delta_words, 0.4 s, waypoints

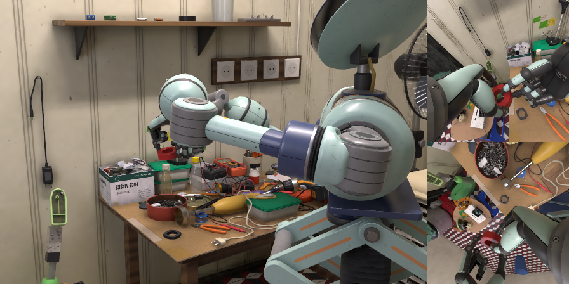R -112 370 1453, -65 16 -74, 11 99 12, 12, tips 15 27 124, 15 65 126, 6 44 74, -10 40 66. L -133 366 1428, 11 99 12, 85 -3 -53, 35, tips 15 -13 124, 15 -82 125, 6 -45 63, -10 -43 56. Camera 651, 0 23 97, 100 0 0

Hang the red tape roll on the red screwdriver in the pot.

R right 0 close 12t501508498i502487497m500500498r500500498 L right 0 close 15t501482497i502518497m500500500r500500501
